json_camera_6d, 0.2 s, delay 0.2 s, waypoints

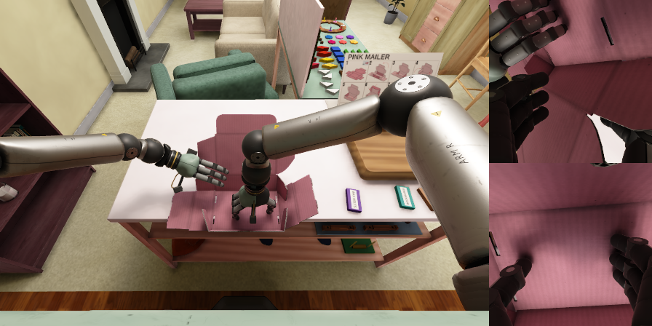R 29 162 719, -1 63 78, -100 0 -1, 90, tips 0 -55 145, 23 52 146, 0 53 146, -23 58 146. L -90 50 736, 84 37 39, -43 3 90, 51, tips 0 35 145, 23 -33 146, 0 -33 146, -23 -33 146. Base. Head 0 52. Camera 1484, 0 -62 -79
{"right": {"position": [0.029, 0.162, 0.719], "rotation": [0.003, 0.779, -0.626, -1.000, -0.002, -0.007], "gripper": 0.090, "thumb": [0.000, -0.055, 0.145], "index": [0.023, 0.052, 0.146], "middle": [0.000, 0.053, 0.146], "ring": [-0.023, 0.058, 0.146]}, "left": {"position": [-0.090, 0.050, 0.736], "rotation": [-0.323, 0.928, -0.185, -0.427, 0.032, 0.904], "gripper": 0.051, "thumb": [0.000, 0.035, 0.145], "index": [0.023, -0.033, 0.146], "middle": [0.000, -0.033, 0.146], "ring": [-0.023, -0.033, 0.146]}, "base": [0.000, 0.000, 0.000], "head": [0.000, 0.902]}

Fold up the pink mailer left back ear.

{"right": {"position": [0.030, 0.169, 0.726], "rotation": [0.005, 0.780, -0.626, -1.000, 0.005, -0.002], "gripper": 0.091, "thumb": [0.000, -0.057, 0.144], "index": [0.023, 0.055, 0.147], "middle": [0.000, 0.054, 0.146], "ring": [-0.023, 0.051, 0.146]}, "left": {"position": [-0.105, 0.050, 0.736], "rotation": [-0.366, 0.925, -0.105, -0.397, -0.053, 0.916], "gripper": 0.049, "thumb": [0.000, 0.035, 0.145], "index": [0.023, -0.033, 0.146], "middle": [0.000, -0.033, 0.147], "ring": [-0.023, -0.033, 0.146]}, "base": [0.000, 0.000, 0.000], "head": [-0.002, 0.902]}
